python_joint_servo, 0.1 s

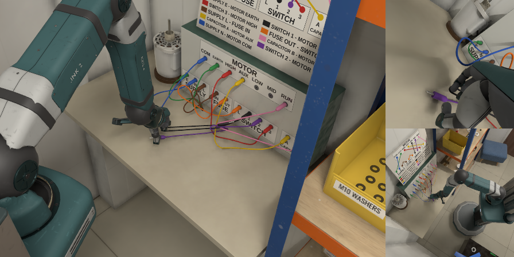R joints 8 62 110 -31 -9, 580 -65 819, 2 -9 -100, 100 -2 3, 14, tips 17 28 106, 16 72 109, 6 44 74. Torso joints 760. Base. Camera -256 -394 1717, 69 19 -70, 28 -96 1
arm.servo_j([0.138, 1.080, 1.916, -0.532, -0.155])
arm.gripper.move(0.014)
arm.move_thumb(0.017, 0.028, 0.106)
arm.move_index(0.016, 0.072, 0.109)
arm.move_middle(0.006, 0.044, 0.074)
torso.move(0.760)
base.move(0.000, 0.000, 0.000)

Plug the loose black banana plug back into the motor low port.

arm.servo_j([0.114, 1.121, 1.877, -0.498, -0.274])
arm.gripper.move(0.000)
arm.move_index(0.018, 0.058, 0.105)
base.move(0.000, 0.000, -0.001)
